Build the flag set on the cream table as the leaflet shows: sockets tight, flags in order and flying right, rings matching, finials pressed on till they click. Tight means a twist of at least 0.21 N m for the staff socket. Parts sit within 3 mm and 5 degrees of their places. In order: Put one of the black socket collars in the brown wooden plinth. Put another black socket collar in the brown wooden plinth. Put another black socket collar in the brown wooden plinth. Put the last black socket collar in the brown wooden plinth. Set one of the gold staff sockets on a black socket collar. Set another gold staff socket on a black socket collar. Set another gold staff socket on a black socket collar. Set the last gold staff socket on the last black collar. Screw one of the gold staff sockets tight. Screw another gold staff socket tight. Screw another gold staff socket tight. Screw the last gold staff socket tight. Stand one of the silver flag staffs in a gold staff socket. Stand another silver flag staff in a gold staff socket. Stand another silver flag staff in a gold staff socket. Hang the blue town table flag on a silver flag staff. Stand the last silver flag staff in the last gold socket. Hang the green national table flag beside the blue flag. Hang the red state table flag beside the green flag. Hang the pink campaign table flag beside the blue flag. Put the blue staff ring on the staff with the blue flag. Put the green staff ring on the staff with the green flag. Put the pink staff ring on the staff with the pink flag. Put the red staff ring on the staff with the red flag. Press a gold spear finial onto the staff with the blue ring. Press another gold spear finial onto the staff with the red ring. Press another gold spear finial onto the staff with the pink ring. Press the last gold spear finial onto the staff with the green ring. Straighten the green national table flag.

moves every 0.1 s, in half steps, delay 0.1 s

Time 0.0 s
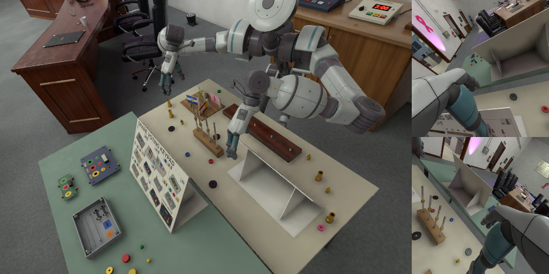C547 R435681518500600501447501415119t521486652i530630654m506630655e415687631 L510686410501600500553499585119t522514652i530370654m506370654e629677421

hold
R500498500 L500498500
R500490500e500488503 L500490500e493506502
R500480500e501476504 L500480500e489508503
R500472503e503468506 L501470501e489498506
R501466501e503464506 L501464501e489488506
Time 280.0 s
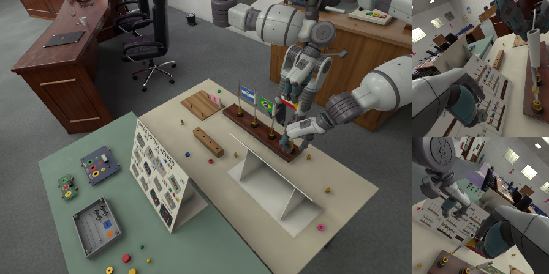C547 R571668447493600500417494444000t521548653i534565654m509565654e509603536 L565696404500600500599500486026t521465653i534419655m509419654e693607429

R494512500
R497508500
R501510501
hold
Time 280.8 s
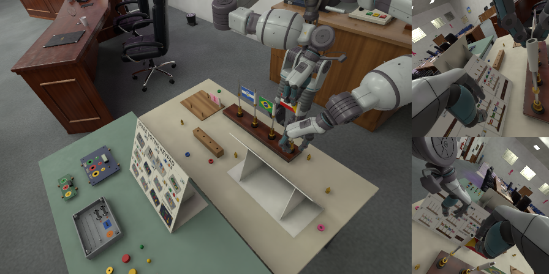C547 R570670447492600500417493444000t521548653i534565654m509565654e509606536 L565696404500600500599500486026t521465653i534419655m509419654e693607429

R500530500e501540504
R500550500e503568506
R500562500e504584510
R500566500e507584513
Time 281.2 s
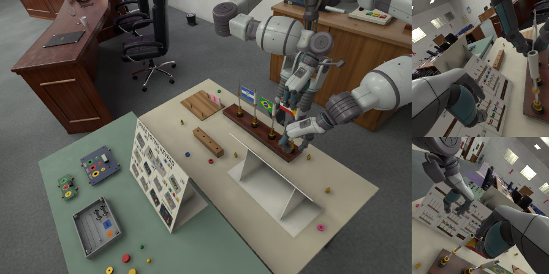C547 R570678447492600500417494444000t521548653i534565654m509565654e509614536 L565696404500600500599500486026t521465653i534419655m509419654e693607429

R500562500e510580515
R500550500e512564514
R501536501e509548511
R500516500
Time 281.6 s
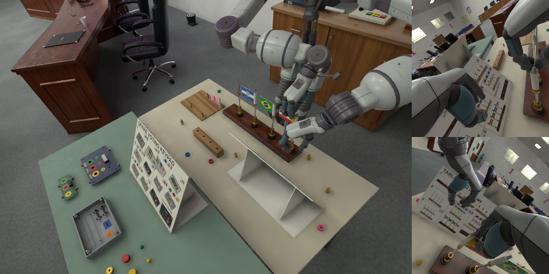C547 R570690447492600500417494444000t521548653i534565654m509565654e511630539 L565696404500600500599500486026t521465653i534419655m509419654e693607429

hold
hold
hold
hold
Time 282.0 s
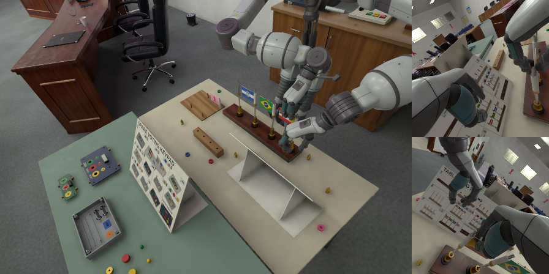C547 R570691447492600500417493444000t521548653i534565654m509565654e512633540 L565696404500600500599500486026t521465653i534419655m509419654e693607430

Lt500505502i499493502m500504497
Lt500520503i497477503m498519483
Lt500536501i494464501m498527460
Lt500538498i490464496m500521453
Lt500528496i491476495m501507465
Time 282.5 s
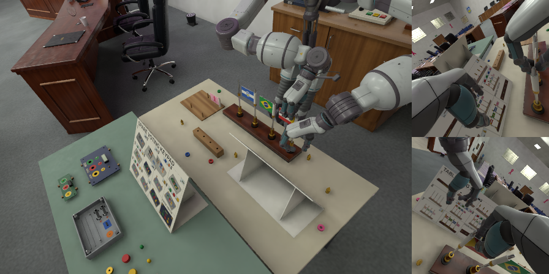C547 R570691447492600500417493444000t521548653i534565654m509565654e512633540 L565696404500600500599500486048t521486656i531394658m507440632e693607429

Lm501501483
hold
Lm500499495
hold
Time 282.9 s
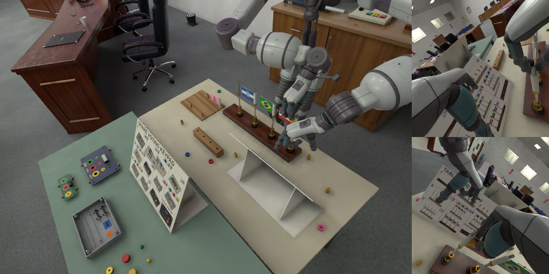C547 R570691447492600500417493444000t521548653i534565654m509565654e512633540 L565696404500600500599500486083t521513652i522371653m508447597e693607429

hold
hold
Ri499496499 Lt500496501i499506501
Rt500504499i500498500m500498499 Lt500492501i499510502
Rt500499500i500500499m500501500 Lt500490501i500512501
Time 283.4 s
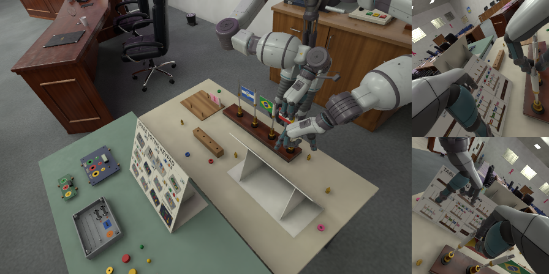C547 R570691447492600500417493444000t521548653i534565654m509565654e512633540 L565696404500600500599500486083t521512652i521373653m508446593e693607429

Ri500500499 Lt500490500i500511500
Rt500499500i500501500m500501500 Lt500490500i500510500
Ri500501500m500501500 Lt500490500i500510500
Rt500498500i500502500m500502500 Lt500490500i500510496
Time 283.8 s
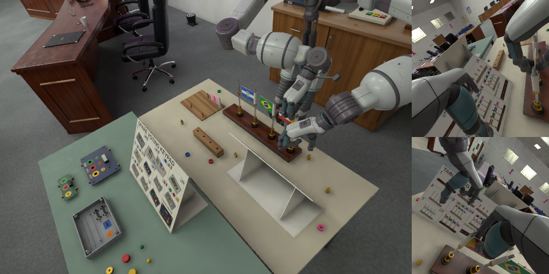C547 R570691447492600500417493444000t521546653i534566654m509567654e512633540 L565696404500600500599500486061t521499653i521388654m508446593e693607429

Rt500494500i500507500m500506500 Lt500490497i501510490
Rt500493500i500509500m500509500 Lt501489489i502509485
Rt500495500 Lt502489484i503509486
Rt500499500i500504500 Lt502492484i502509491
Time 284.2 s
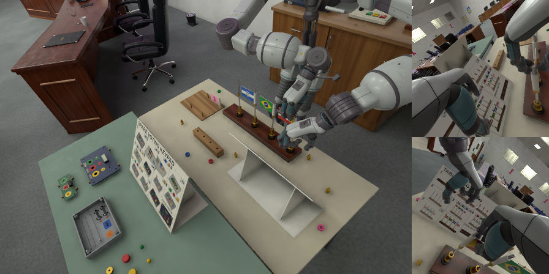C547 R570691447492600500417493444012t521541653i534572654m509573654e512633540 L565696404500600500599500486039t522484649i523403644m508446593e693607429

Lt501493490i501504496
Li500503499
Li500502500
hold
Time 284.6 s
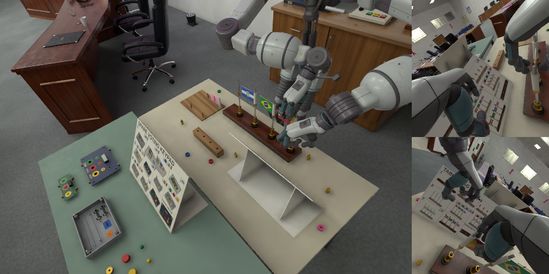C547 R570691447492600500417493444017t521539653i534576654m509577654e512633540 L565696404500600500599500486025t524474633i525411635m508446593e693607429

Lt500498500
Lt500499500
Lt501497499i501503499m501500498
Lt500499500i500501500m501500500
R500490500 Lt500499500i500501500m500500499
R500476500 Li500499501m500500501
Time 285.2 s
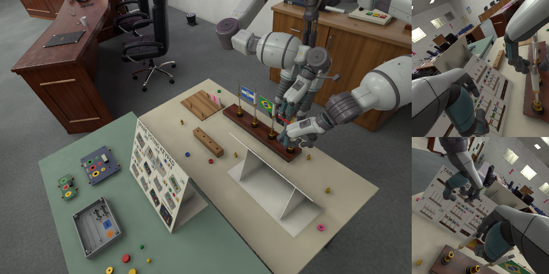C547 R570691447492600500417493444016t521539653i534576654m509577654e512633540 L565696404500600500599500486020t524471633i525414635m509446593e693607429

R500450500
R499428504 Li500499500
R486420520e476460507 L496502510
R468428541e454432522 L486506523
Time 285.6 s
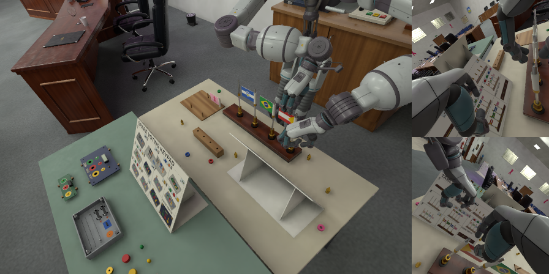C547 R570679448492600499417493444016t521540653i534576654m509577654e511629539 L565696404500600500599500486020t524470633i525414635m509446593e693607429

R450446563501500499500e433430543 L472514546500498500500
R435460579e423424562 L457518567500496500500
R428478589501500496500e419408575 L446526584500496500500
R425484592e423416585 L439524589500496500500
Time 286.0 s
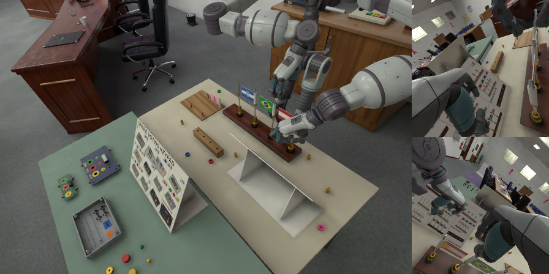C547 R559669461493600499418493444016t521540653i534576654m509577654e498616548 L559699415500600500599500488020t524470633i525413635m509446593e690609429

R428494592e431456594 L438528593500496500500
R428502592503500497500e435488601 L436530591500494500500
R426504590503500497500e439494608 L432528587499494501500
R428508592e445496611 L429530584500494500500
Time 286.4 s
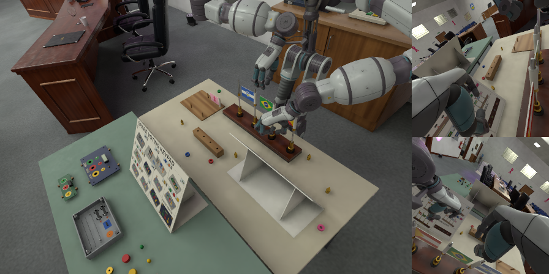C547 R544667480494600499418494443016t521540653i534576654m509577654e483604567 L545705434500600500600500492020t524470633i525413635m509446593e680613426

R428508592503500497500e451496617 L425530583500496500500
R428510592e457498622 L423532579500496500500
R428512589e464500626 L419532575500494503500
R431516589501500499500e471500631 L416532569500494503500
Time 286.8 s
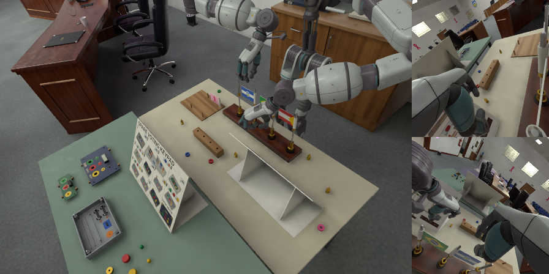C547 R529669500495600499418496443016t521540653i534576654m509577654e472604592 L529712451501600500600499495020t524470633i525413635m509446593e663620423

R431522589501500496500e479502636 L410534561499494501500
R431524589e486504637 L405534552499494501500
R431528589e496522641 L400534542500494500500
R432536587501500499500e506526640 L396534530500494500500
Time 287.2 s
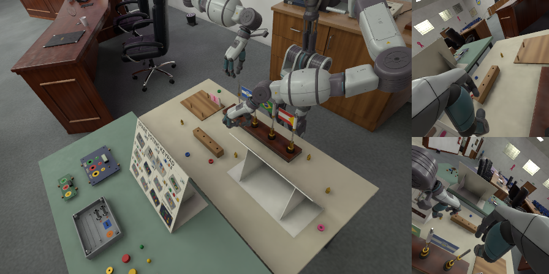C547 R514674519497600500418497443016t521540653i534576654m509577654e467604621 L509719464500600500600500500020t524470633i525413635m509446593e642631425

R433544583e513520636 L391532514499494501500
R436550580500500497500e520514628 L391530500499494501500
R440560576e527516618 L394530483499494501500
R444568572e528518606 L393528469499494501500
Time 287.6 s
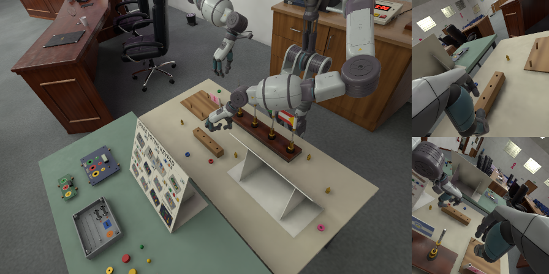C547 R500684536499600500418499443016t521540653i534576654m509577654e470609650 L487726466501600501600499504020t524470633i525413635m509446593e620638431

R449576564e531520589 L393526461497494503500
R456590557500500497500e528526572 L396532460499494501500
R463596547e523530551 L395530459
R469602537e517534531 L396532458499496501500
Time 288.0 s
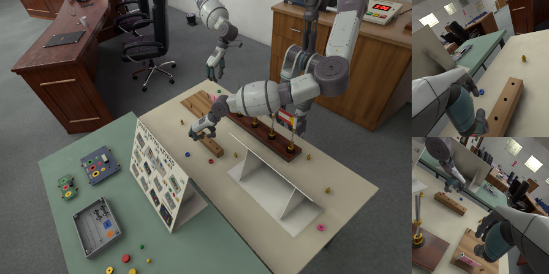C547 R490700549499600501418500443016t521540653i534576654m509577654e476613669 L464732459501600501600499508020t524470633i525413635m509446593e599641440

R478604526e513538513 L402538460497494503500
R488600516e507540498 L410538463497494503500
R494580509 L435536473497496503500
R499554501 L462534482
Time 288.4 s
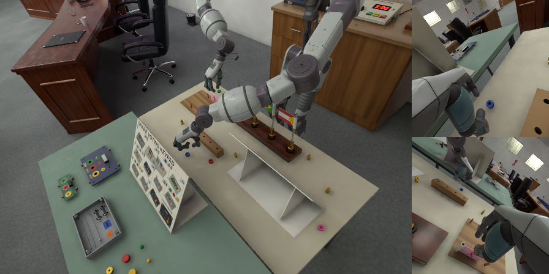C547 R486722554500600501418500443016t521540653i534576654m509577654e478621672 L444739452501600501599499511020t524470633i525413635m509446593e579644454

R501526499 L481518488
R501508499
hold
L503502497
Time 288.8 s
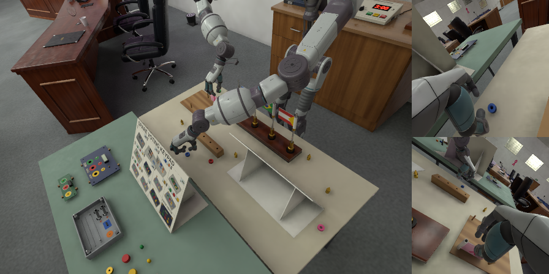C547 R486727554500600500418500443016t521540653i534576654m509577654e479624671 L441743450500600500599500512020t524470633i525413635m509446593e572647462

hold
hold
hold
R499500499
hold
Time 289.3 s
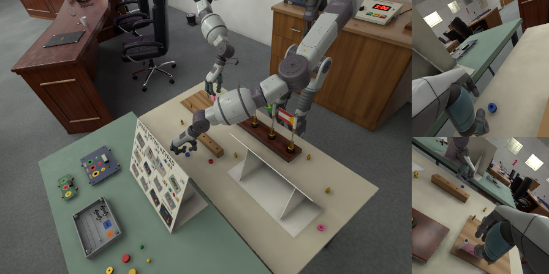C547 R486727554500600500418500443016t521540653i534576654m509577654e479625671 L441743450500600500599500512020t524470633i525413635m509446593e572647461

hold
R499512501500498500500
R499522501500496500500
R500536503
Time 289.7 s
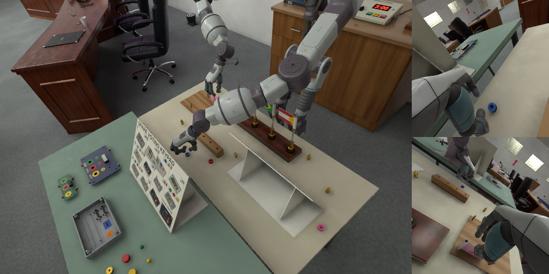C547 R485728554500600500418500443016t521540653i534576654m509577654e479625671 L441743450500600500599500512020t524470633i525413635m509446593e572647461

R499542501500496500500e500512492
R499540501
R499528499
R501518501
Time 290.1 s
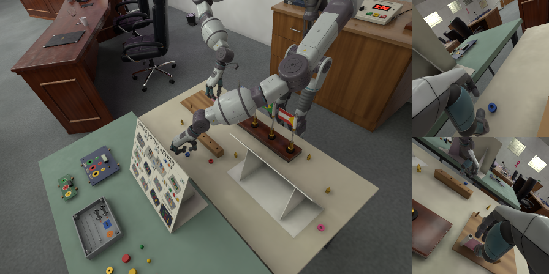C547 R485736555500600500420500440016t521540653i534576654m509577654e479628669 L441743450500600499599500512020t524470633i525413635m509446593e572647462

hold
hold
Rt500501500m500499500
R500500500t500505500i500497500m500495500
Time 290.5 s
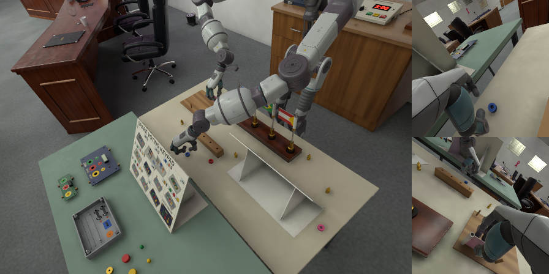C547 R485738555500600500420500441016t521540653i534576654m509577654e479629669 L441743450500600499599500512020t524470633i525413635m509446593e572647462

hold
Rt500504500i500497500m500495500
Rt500504500i500497500m500495500
Ri500497500m500495500
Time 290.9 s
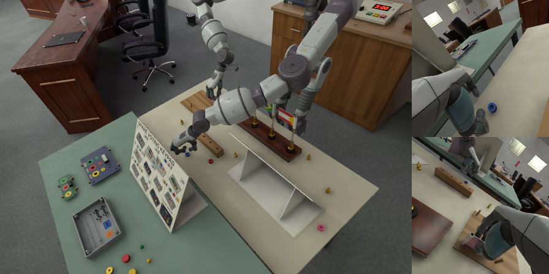C547 R485738555500600500420500441008t521544653i534573654m509572654e479629669 L441743450500600500599500512020t524470633i525413635m509446593e572647462

Rt500504500i500496500m500495500
Rt500504500i500496500m500496500
Rt500499500i500496500m500499500
Ri500496501
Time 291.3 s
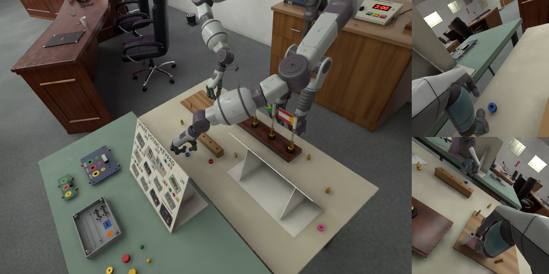C547 R485738555500600500420500441000t521547653i534569654m509567655e479629669 L441743450500600500599500512020t524470633i525413635m509446593e572647462

Rt500503499i499500500m500498499
Rt501508498i499499499m499496499
Rt501512497i499497498m499494498
Rt501512496i499496498m499494497
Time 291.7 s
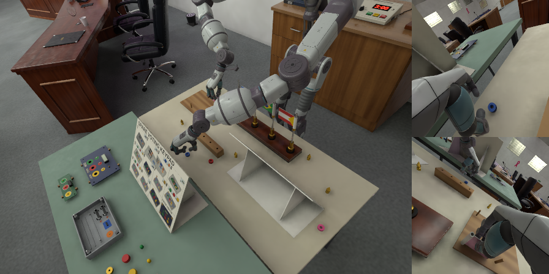C547 R485738555500600500420500441000t521548653i533567655m509566655e479629669 L441743450500600500599500512020t524470633i525413635m509446593e572647462

Ri499496498
hold
Rm499494497
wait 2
R500488500
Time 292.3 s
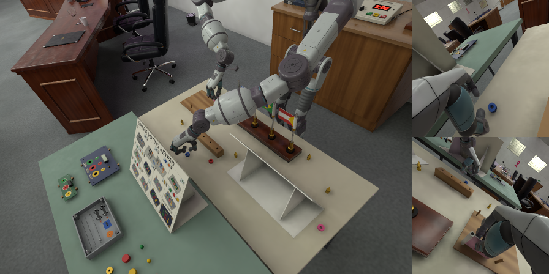C547 R485738555500600500420500440000t521549653i533567654m509565655e479629669 L441743450500600500599500512020t524470633i525413635m509446593e572647462

R500470500
R499444499
R503420497e496460516
R511406489e493454507
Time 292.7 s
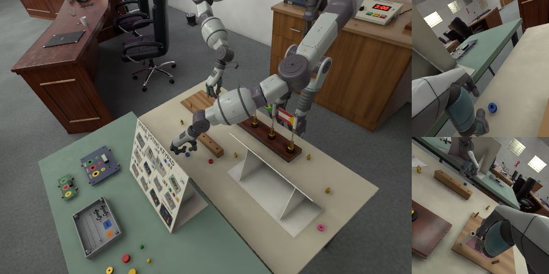C547 R485732555500600500420500441000t521549653i533567654m508565655e479626671 L441743450500600500599500512020t524470633i525413635m509446593e572647462

R518402481e492460500
R526400473e487464487
R532404467e484468476
R536406460e481470465
